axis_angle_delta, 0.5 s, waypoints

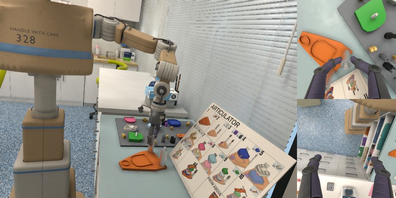R 285 -196 424, 0 0 -100, 0 100 0, 126, tips 0 -74 146, 0 74 147. L 366 450 67, 0 -1 -100, -75 66 -1, 18, tips 0 17 145, 0 -17 146. Base. Camera 1106 102 509, -88 36 -30, 33 93 15

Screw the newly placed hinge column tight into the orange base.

right position: 0.0 0.0 0.0; rotation: 0.81 -0.59 -0.01 0.1
left position: 0.0 -0.1 -0.1; rotation: 0.00 0.00 -1.00 69.2; gripper: 0.3; thumb: 0.0 -2.6 -1.4; index: 0.0 3.9 -2.2
base: 0.0 0.0 0.0
